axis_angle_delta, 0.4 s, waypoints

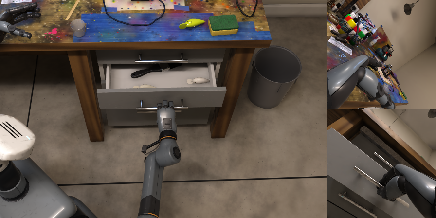R 657 58 21, 58 58 -58, 42 40 82, 0, tips 16 42 123, 24 52 124, 6 50 123, -13 53 121. L 426 425 402, 66 -75 4, -75 -66 -1, 96, tips 17 13 122, 29 -106 124, 6 -107 125, -18 -107 121. Camera 11 -481 1354, 41 34 -85, 67 -74 3

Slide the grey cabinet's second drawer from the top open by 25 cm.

right position: -5.6 -5.9 0.3; rotation: 0.21 -0.54 0.81 0.7; thumb: 0.4 2.7 -1.3; index: -0.1 -1.7 -0.8; middle: 0.0 -0.4 -0.3; ring: 0.0 -0.4 -0.2
left position: -0.1 0.0 0.0; rotation: 0.43 -0.24 0.87 0.1
